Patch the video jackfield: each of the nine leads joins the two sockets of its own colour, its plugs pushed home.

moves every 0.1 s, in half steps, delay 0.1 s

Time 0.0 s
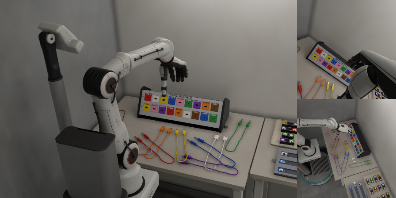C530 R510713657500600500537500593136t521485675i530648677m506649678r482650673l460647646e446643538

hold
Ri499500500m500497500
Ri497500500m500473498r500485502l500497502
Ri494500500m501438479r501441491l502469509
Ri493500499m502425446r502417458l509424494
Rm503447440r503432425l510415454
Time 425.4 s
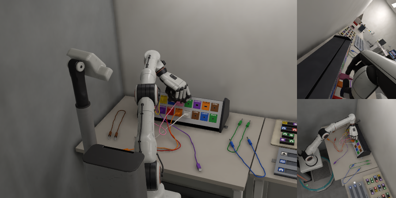C530 R521761693500599489590495457005t524549654i526585656m509564589r485561580l469559572e483697607

R506504502502504507500
R502504501497496497500t507528486m500500499r500500499
hold
R500502500499498497500
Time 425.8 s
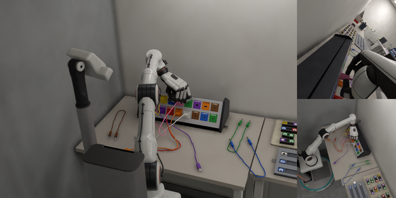C530 R522761693498599489590497457005t524549654i526585656m509564589r485561579l469559572e484697607

hold
hold
hold
hold
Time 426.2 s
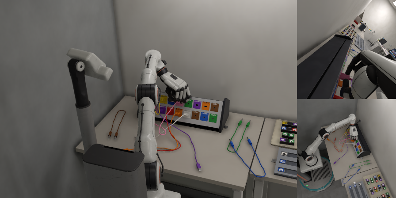C530 R522761693499599489590496457005t524549654i526585656m509564589r485561579l469559572e483697607

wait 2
R503504499
R502504501
R502504501
R504506501
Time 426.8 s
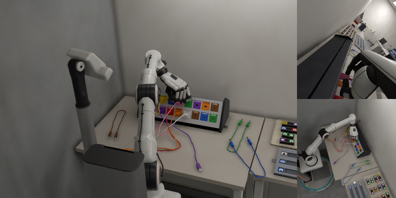C530 R522762693499599489590496457005t524549654i526585656m509564589r485561579l469559572e483697607

hold
Rt507528485i505472482
hold
hold
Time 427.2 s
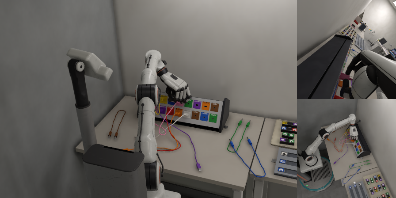C530 R522762693499599489590496457005t524549654i526585656m509564589r485561579l469559572e483698607

R500504500t504515494i502485492
R501502498t501500500i501500500
R501500498t501499500i501501500
R501498498t501498500i501502500
R499492496t500498500
R500484494t500497500i500502500
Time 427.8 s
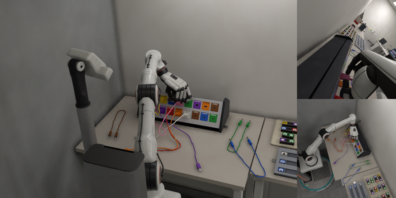C530 R522762694499599489590496457008t524546654i526587657m509564589r485561579l469559572e483698607

R501470492500496500500t500496500i499503500
R503462486499492502500t500497500i499503500m500499505r500498503l501498503
R513456475503484503500i499502500m500498510r500499505l500498505
R526456462505474504500m500497511r501496507l501498508
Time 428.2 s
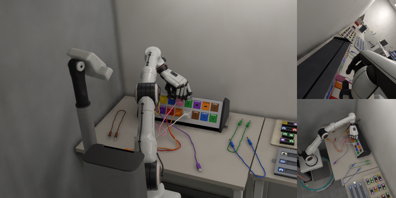C530 R522755692499599489592497461013t524543654i525590657m509563592r486560581l469558574e483695605

R542466447507470505500t501500500m500499510r500498508l501498507
R557482435507470505500m500500506r500500505l501500504
R570500423509474505500r500501505l501500502
R578514411511478506500m500501502r500500503l501500502
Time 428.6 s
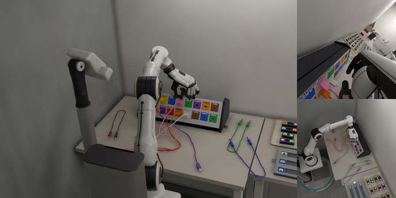C530 R533750680497600493598502483012t524542654i525591657m509561604r486558590l469556581e485678587

R584524405511484504500r500500503
R588530401512488502500r500499502l500500502
R584538405513490500500m500500501l500499502
R582542406513492498500
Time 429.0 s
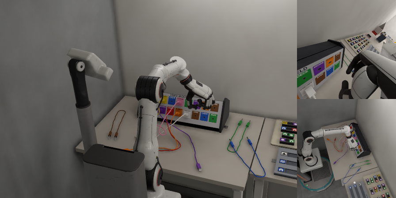C530 R553757659494600502600507496013t525543654i525591657m509562605r486557594l469556584e488666560

R582548406513492498500
R582552406514494496500
R579558407517494495500
R576562410519494494500
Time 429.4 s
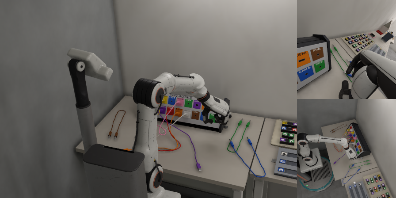C530 R569767642494599511600506503013t525543654i525591657m509562605r486557594l469555585e487663550

R568560420517494493500
R559556429515492493500
R541544449513494492500
R526530467508496494500
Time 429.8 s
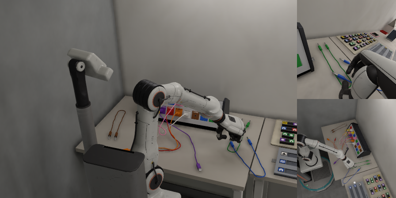C530 R583780627496597524600502510013t525543654i525591657m509562605r486557594l469555585e488663545

R515514482503498497500
hold
R501498496
hold
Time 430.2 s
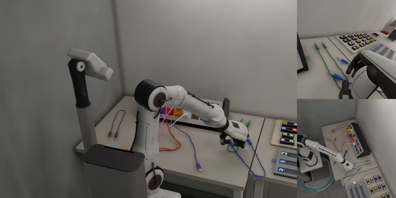C530 R586783624497596526599500511013t525543654i525591657m509562605r486557594l469555585e490663545

Rt500501500i500499500
R501500503i500498499l501500499
R502504507t500500501i500499500l501500500
R505510517501502498500t500501500i500498499
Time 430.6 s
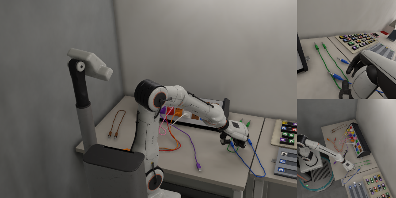C530 R586783624497596526599500511011t525543654i525590656m509562605r486557594l470555585e490663545

R510516527t500505498i500495498m500500497r500501497l500501497
R508528524t499500500i499500500m500500499r500500499l500500499
R505540515t500501500i500499500
R502538507t500498501i500501501m500500502r500500502l500500502
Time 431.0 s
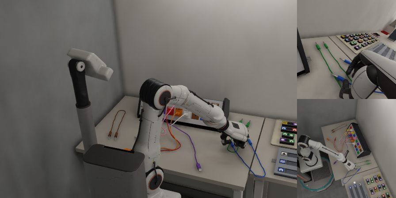C530 R588790629498597526599500510009t524545654i525589656m509562604r486557592l470555583e496665551

R499526502t500501500i500498500m500500501r500500501l500500501
R498514499t500500501i500500501m500500501
Rt500500501
hold
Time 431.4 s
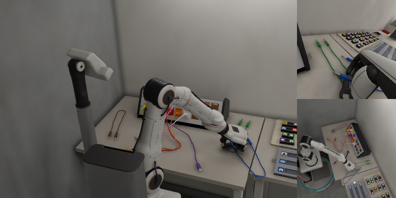C530 R588793630498596527599499510008t525545654i525588657m509561605r486557594l470555584e498666553

hold
Rt500503501i500496500
Ri500495500
Rt500499501i501495500
Ri501495500
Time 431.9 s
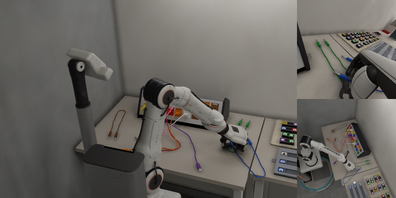C530 R588793630498596527599499510006t525546654i525585657m509561605r486557594l470555584e498666553

Ri501495500
Ri500495500
Ri500495500
Ri500495500
